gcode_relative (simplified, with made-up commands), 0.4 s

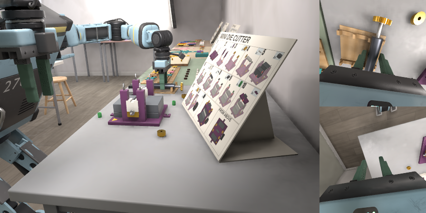R 370 -284 187, 0 -1 -100, 1 100 -1, 37. L 507 373 31, 0 0 -100, -8 -100 0, 37. Base. Camera 689 -704 311, -18 93 -33, 98 17 -4

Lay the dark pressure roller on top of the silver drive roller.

T2 G91 G1 X0.0 Y0.2 Z7.8 A0.0 B0.0 C-0.2 S16.4
